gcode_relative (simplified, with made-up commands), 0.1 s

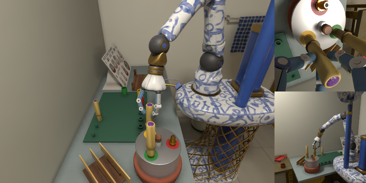R 384 305 291, 14 33 -93, 57 75 35, 26, tips 0 -18 145, 19 11 147, -19 11 147. Camera 396 782 692, 6 -84 -54, -100 -4 -5

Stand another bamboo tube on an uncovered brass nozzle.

G91 G1 X0.0 Y0.0 Z0.0 A0.0 B0.0 C0.0 S27.7
